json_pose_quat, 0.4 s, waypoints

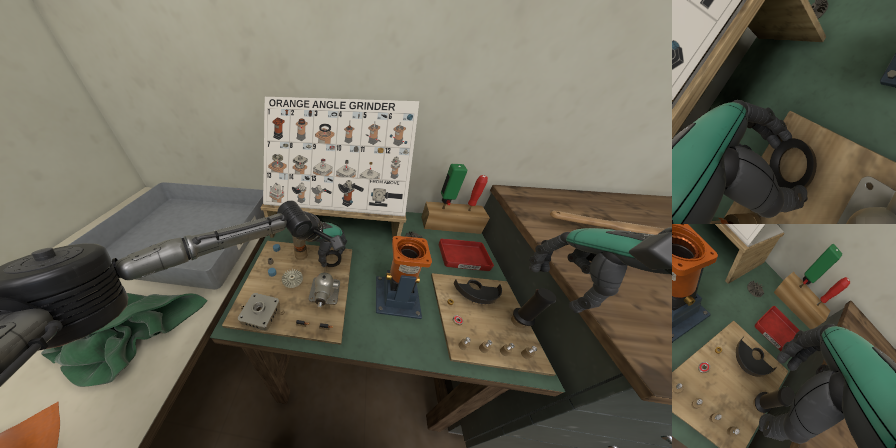R 378 -365 204, -1 0 -100, 100 4 -1, 60, tips 15 9 125, 24 84 125, 6 84 126, -10 40 66, -22 39 59. L 603 13 22, -1 1 -100, -79 61 1, 51, tips 15 -14 125, 24 -80 125, 6 -80 125, -9 -40 58, -21 -40 53. Base. Head 0 31. Camera 154 0 517, 77 0 -64, 0 -100 0
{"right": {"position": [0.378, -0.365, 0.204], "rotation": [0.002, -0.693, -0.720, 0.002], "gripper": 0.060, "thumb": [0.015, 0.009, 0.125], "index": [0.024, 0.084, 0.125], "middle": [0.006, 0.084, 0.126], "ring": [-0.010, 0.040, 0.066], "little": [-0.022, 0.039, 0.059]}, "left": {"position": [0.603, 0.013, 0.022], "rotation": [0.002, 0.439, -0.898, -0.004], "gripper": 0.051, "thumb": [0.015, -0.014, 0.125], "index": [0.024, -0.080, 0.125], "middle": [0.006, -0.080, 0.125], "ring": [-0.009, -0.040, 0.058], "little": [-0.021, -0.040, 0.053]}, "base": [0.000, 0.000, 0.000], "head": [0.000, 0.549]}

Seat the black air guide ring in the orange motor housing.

{"right": {"position": [0.378, -0.365, 0.205], "thumb": [0.015, 0.009, 0.124], "ring": [-0.010, 0.040, 0.065], "little": [-0.021, 0.039, 0.059]}, "left": {"position": [0.590, -0.008, 0.084], "rotation": [-0.003, 0.439, -0.898, -0.006], "gripper": 0.044, "thumb": [0.015, -0.015, 0.124], "index": [0.024, -0.079, 0.125], "middle": [0.006, -0.078, 0.125], "ring": [-0.010, -0.040, 0.063], "little": [-0.021, -0.039, 0.058]}}
